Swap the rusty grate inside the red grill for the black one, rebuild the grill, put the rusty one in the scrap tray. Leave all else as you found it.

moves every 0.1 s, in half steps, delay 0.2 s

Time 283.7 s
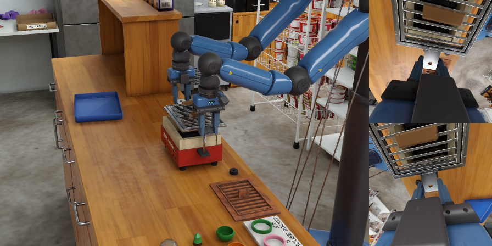C524 R496671693500600500405500470036e564630733 L518671623500600500595500530036e592634647

R496500507 L498498508
R500498504 L501498505
hold
L503494499
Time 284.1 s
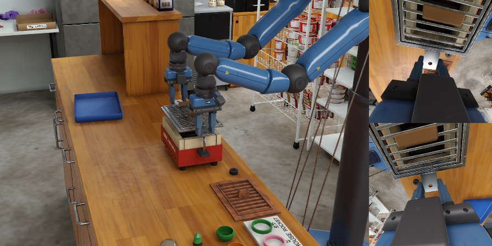C524 R493672695500600500405500470036e562628734 L516672624500600500595500530036e591632647

hold
hold
hold
hold
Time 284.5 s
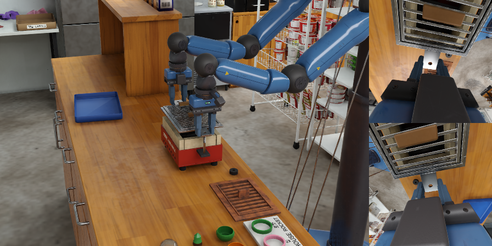C524 R493672694500600500405500470036e562628734 L516672624500600500595500530036e590632647

hold
L506492501
R505492503 L506492501
hold
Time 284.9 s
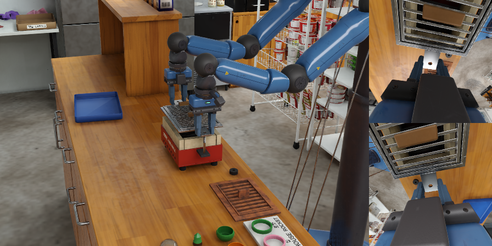C524 R493672695500600500405500470036e562628734 L516672624500600500595500530036e591632647

R505492503
hold
hold
R502496501 L504496500
R503500499 L504500500
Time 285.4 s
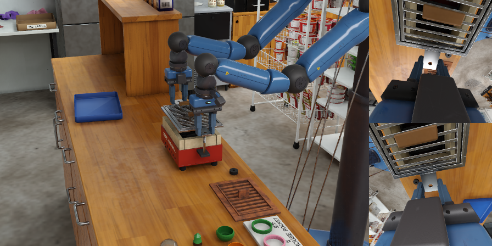C524 R494672695500600501405500470036e562628734 L516672624500600500595500530036e591632647

R503504499 L503504499
R504504500 L503504499
R503500502
hold
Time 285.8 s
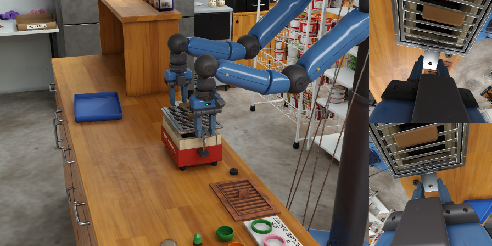C524 R493674695500600501405500470036e562628734 L516674624500600500595500530036e591632647

hold
R503508502 L503508502
R503520502 L503522502
R503520502 L504520500
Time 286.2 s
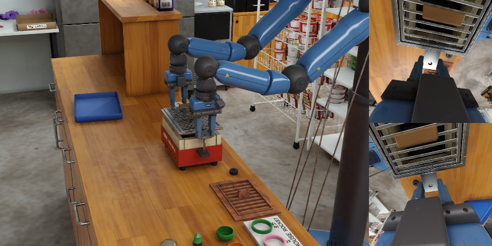C524 R493676695500600500405500470036e562629734 L516675624500600500595500530036e591633647

R502508501 L504508500
R503500502 L504500500
hold
R503494502
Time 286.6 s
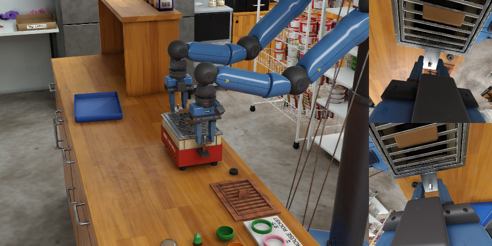C524 R493680695500600500405500470036e563629734 L516679624500600500595500530036e592633647

hold
L503494502
hold
R503498502500500500510 L503498502500500500510
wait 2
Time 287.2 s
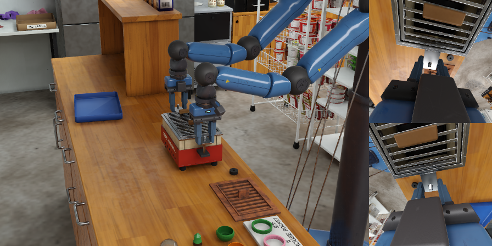C524 R493680695500600501405500470036e563629734 L516680624500600500595500530036e592633647

hold
hold
hold
R500498500 L502498501
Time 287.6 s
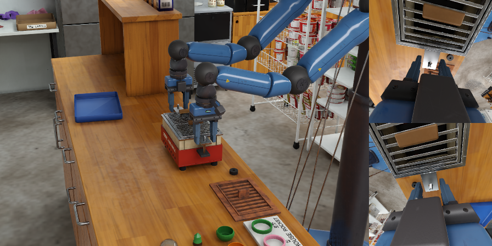C524 R494679695500600500405500470046e563629734 L516679624500600500595500530046e592633647

R500488500 L500486500
R500474500 L500472500
R502462501 L500462500
R502454501500498500500 L503458499500496500500
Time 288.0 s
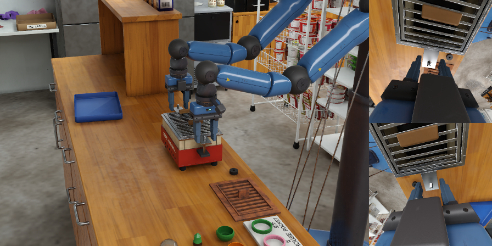C524 R494678695500600500405500470046e563629734 L516677624500600500595500530046e592633647

R506458506499494502500 L504460498499476502500
R511466513497488505500 L506468494499452506500
R518480525496486507500 L515484486497434517500
R524492533496486511500 L526498480497422524500
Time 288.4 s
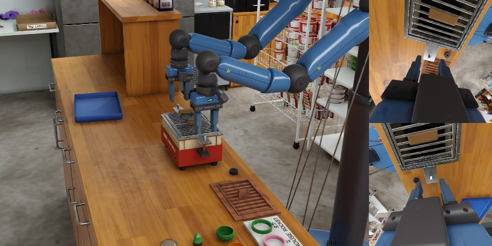C524 R495668696498600499406498465046e563630735 L517668623498600499588503547046e591633647

R533504543495484513500 L533520487504412516500
R535514546496480511500 L536540498510404506500
R529532541499478506500 L539554505513396501500
R523550532502478501500 L540558507513390498500
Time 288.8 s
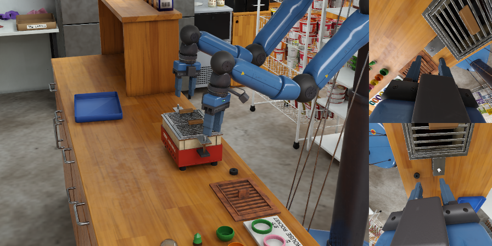C524 R501669705489599495412488454046e572642742 L523672621488599496541509591046e601642648

R518566525505480496500 L540562507512388495500
R517574522507478492500 L538562506512388495500
R517578522508478491500 L540562507512388495500
R518578520508478491500 L540558507509390496500
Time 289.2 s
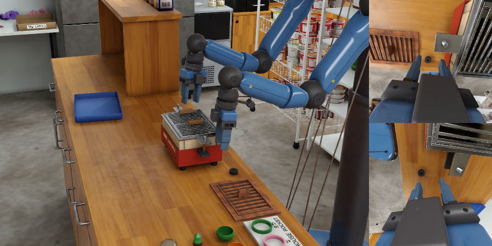C524 R506682711492600496421491440046e579648747 L532686622493600497459500591046e609648650

R518570520505480491500 L540554507506396494500
R515558518504482493500 L534548506504408493500
R509542512502488497500 L522538506502436497500
R502526504 L511526502501468498500
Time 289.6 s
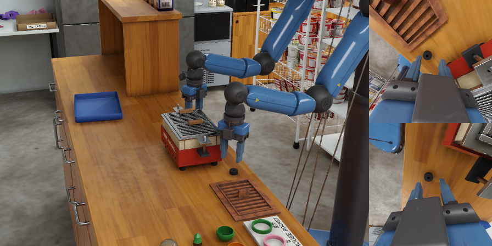C524 R509698715499600500431499428046e581650749 L540698624499600499407499537046e615652651

R502512501500498500500 L504514500501486498500
R500504500
hold
R500500500
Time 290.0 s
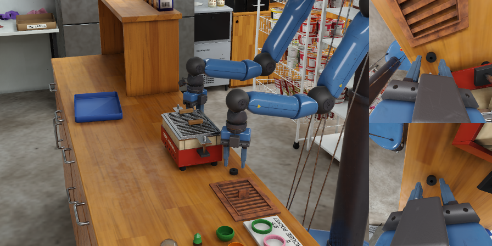C524 R510701716500600500433500426046e582651750 L541702624500600500402500521046e616653652

hold
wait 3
L500502500
R499500497 L499502497
hold
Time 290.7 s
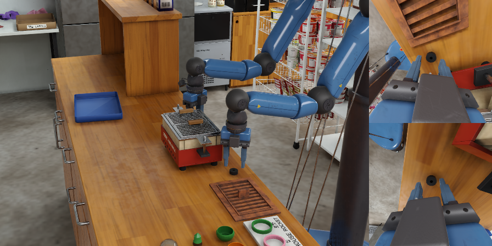C524 R510702716500600500433500426046e582651750 L541702624500600500402500522046e616653652

R498500499
hold
hold
R500512500 L498514499
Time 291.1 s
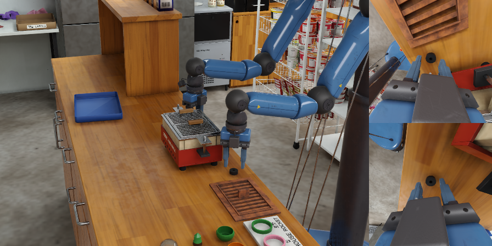C524 R509702715500600500433500426046e582651749 L541702623500600500402500522046e615653652

R498528499 L498528499
R498532499 L498532499
R498528499 L500528500
R500516500 L500516500
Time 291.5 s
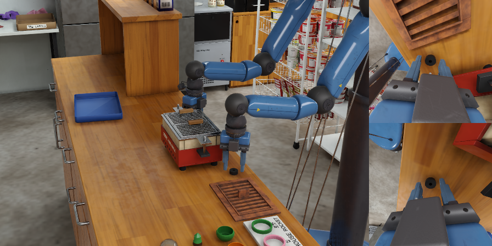C524 R509707715500600500433500426046e581651749 L541707623500600500402500522046e615653651

hold
hold
hold
R502500501500500500460 L500500500500500500460
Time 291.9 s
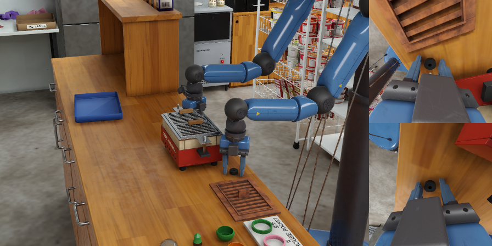C524 R509709715500600500433500426046e581651749 L541709623500600500402500522046e616653652

R500500500500500500460 L500500500500500500460
R500500500500500500460 L500500500500500500460
hold
R500498500500500500460
R500498500 L502498501500500500468
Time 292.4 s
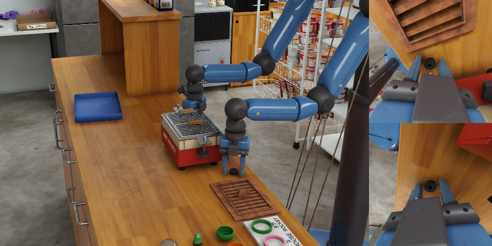C524 R509709715500600500433500426040e581651749 L541709623500600500402500522046e616653652

hold
L500500500
R500492500 L498492499499496502500
R499476497500496500500 L497474501500492504500
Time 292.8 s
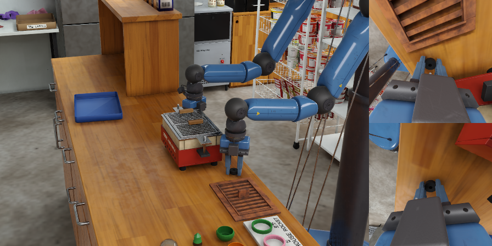C524 R509709715500600500433500426027e581651749 L541709623500600500402500522028e616653652

R495454492498488503500 L490452501499474509500
R491432488499476506500 L482430499499448513500
R487416483498464508500 L475412499499430518500
R484406479497460510500 L472404500501422522500
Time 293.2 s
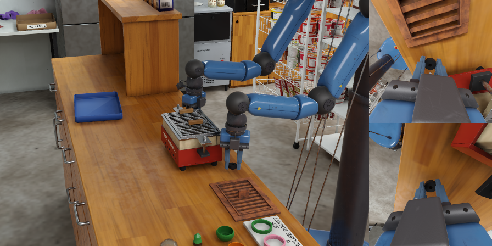C524 R508702714498600499438498422027e581650749 L539702623495600499400496507028e616653652

R483406478498460511500 L470404499505420524500
R483404478498458511500 L470404499508420526500
R482414475499460509500 L469412498511422521500
R478428471502462504500 L463428499514426511500
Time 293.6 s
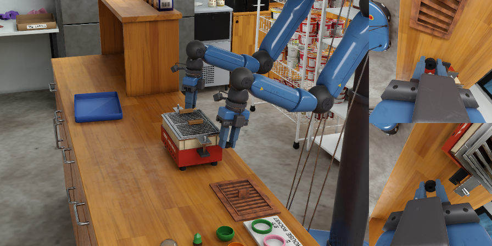C524 R504681709491600496464493407027e578648747 L533681623481598494416480450028e615652652

R471448462507464497500 L453452500517430494500
R463472452508466491500 L445478502519434479500
R462494450510468487500 L445496502518440474500
R470508457507472488500 L457510502514448476500
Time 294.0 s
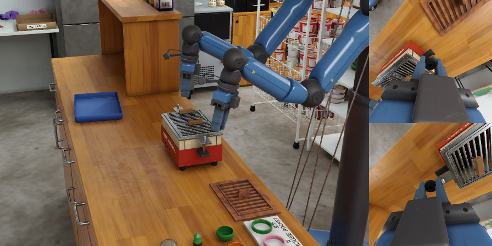C524 R499667702492600496492495400027e571640741 L524667623482598494455486412028e605646650

R481516473504478493500 L474516501509462485500
R494518490502486497500 L492518502504476493500
R504514498500494500500 L502514504501486498500
R504506500499498502500 L503506502
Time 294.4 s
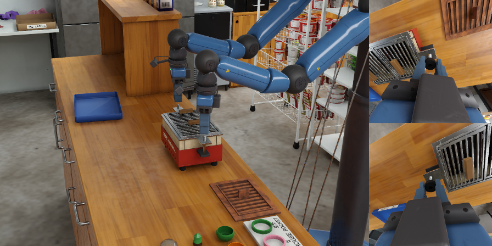C524 R493671694500600501513501401027e561627733 L516671623500600500488500401028e590631647

L502502501500498500500
hold
hold
hold
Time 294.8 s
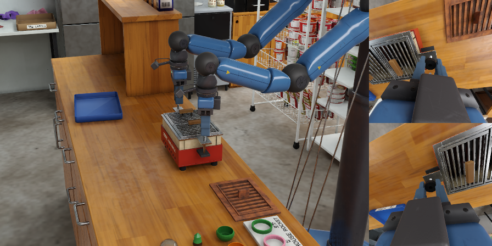C524 R494671694500600500514500401027e562627733 L516671624500600500491500400028e590631647

hold
R502502501 L503502499
R499506502 L503506499
R499510502 L503510499
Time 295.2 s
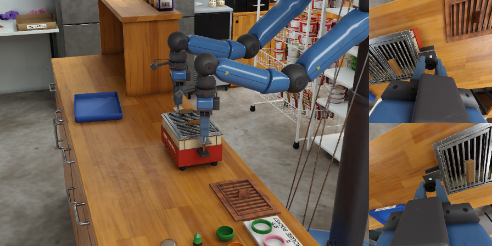C524 R493672694500600500513500401027e562627733 L516672624500600500491500400028e590631647

R500510500 L500510500
R500508500
hold
hold
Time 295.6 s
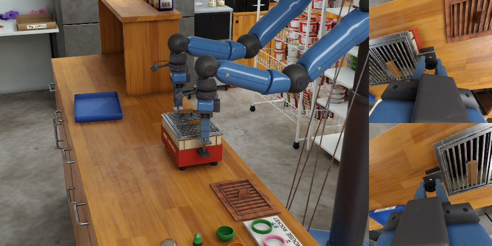C524 R493674694500600500513500401027e562628734 L516674623500600500491500400028e591632647

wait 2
R500506500500502500500 L500508500500502500500
R500512500500506500500 L500514500500506500500
R500514500500516500500 L500514500500516500500
R500510500500532500500 L500508500499532502500
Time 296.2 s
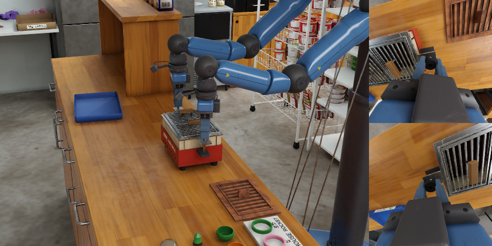C524 R493674694500600500513500401027e562628734 L516674623500600500491500400028e591632647

R499504502500566500500 L500504500500568500500
R499504502500600500500 L500502500500600500500
R499504502500616500500 L500502500500614500500
R502504501500620500500 L500502500500618500500
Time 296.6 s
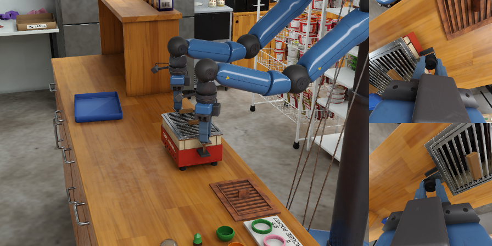C524 R493676694500600500485500401027e562628734 L516676623500600500463500407028e591632647

R502504501500620500500 L500502500500620500500
R502504501500618500500 L500502500500620500500
R502504501500618500500 L500502500500620500500
R502504501500618500500 L500502500499618502500
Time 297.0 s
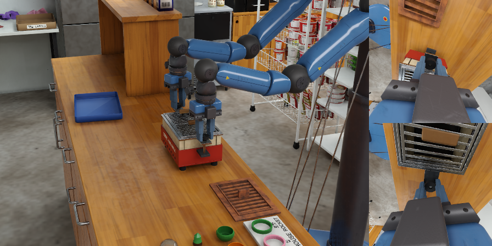C524 R493676695500600500414500449027e562628734 L516676623500600500405500469028e591632647

R502504501500620500500 L500502500499618502500
R502504501500618500500 L502502501500618500500
R502504501500618500500 L502502501500618500500
R500504500500620500500 L502502501500620500500
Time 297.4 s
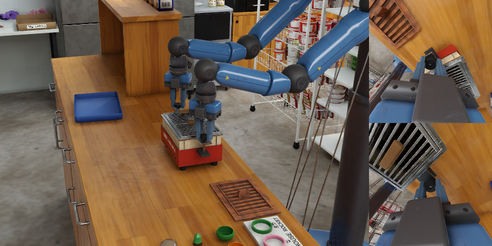C524 R493676695500600500407500536027e562629734 L516676623499600500417500555028e591632647

R500504500500620500500 L502502501498620499500
R500504500500618500500 L502502501498618499500
R500504500500618500500 L502502501498618499500
R500504500500618500500 L502502501498618499500
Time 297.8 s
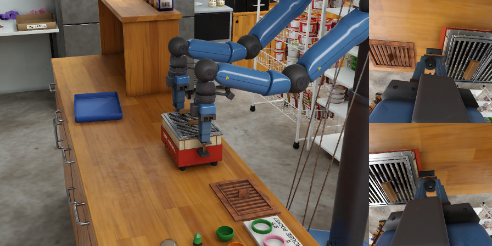C524 R494676694500600500470500595027e562629734 L515676623499600500492500600028e591632647

R500504500500618500500 L502502501498618499500
R500502500500620500500 L502502501498618499500
R500502500500620500500 L503502499498618499500
R500500500500618500500 L503500499500618500500
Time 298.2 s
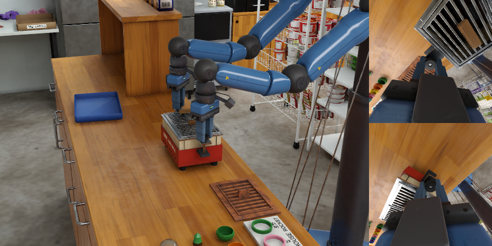C524 R493676694500600500555500584027e562628734 L515676624500600500572500569028e591632647

R500498500500618500500 L503498499500620500500
R500496500500618500500 L503496499499620502500
R500494500500618500500 L503494499499618502500
R500494500500610500500 L503492499500610500500
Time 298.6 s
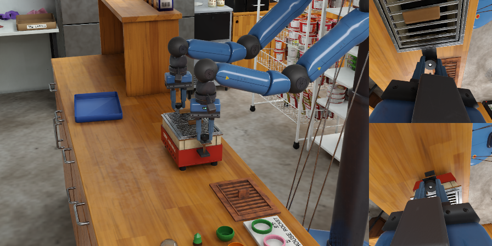C524 R493676694500600500600500509027e562628734 L516676624500600500599500487028e591632647

R500492500500570500500 L503492499500568500500
L500492500499524502500
R500492500500504500500
hold
